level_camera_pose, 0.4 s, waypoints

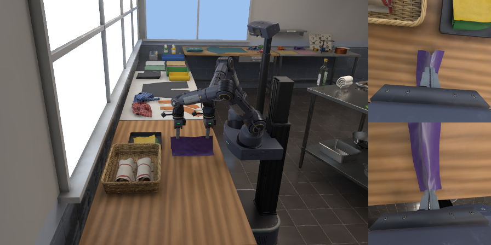R 159 794 1673, 0 100 0, -6 0 100, 2. L -22 795 1661, 0 100 0, -7 0 100, 2. Base. Camera 905, 1 39 92, 100 -2 0
R540699668500600500494500600002 L495699665500600500493500600002 B500500500

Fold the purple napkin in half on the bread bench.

R540693668500600500495500600005 L495694665500600500494500600004
